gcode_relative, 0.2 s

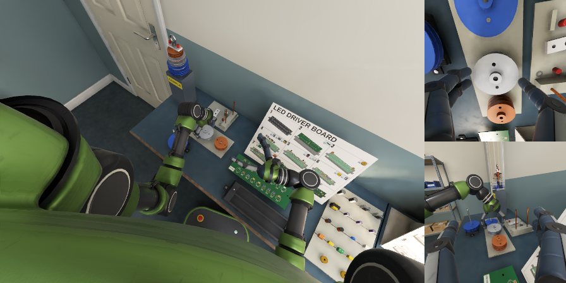R 418 -12 221, 53 85 0, 85 -53 0, 126, tips 0 -75 146, 12 74 147, -12 74 147. L 532 215 55, 0 0 -100, 85 -52 0, 81, tips 0 49 145, 12 -48 146, -12 -49 147. Camera 93 21 848, 43 15 -89, 33 -94 0

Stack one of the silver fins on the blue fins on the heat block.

T2 G91 G1 X0.6 Y-0.1 Z-0.8 A0.0 B0.0 C0.0 S71.4
T2 M100 (thumb) 0.0 -4.5 0.0
T2 M100 (index) 0.0 2.6 0.0
T2 M100 (middle) 0.0 2.6 0.0
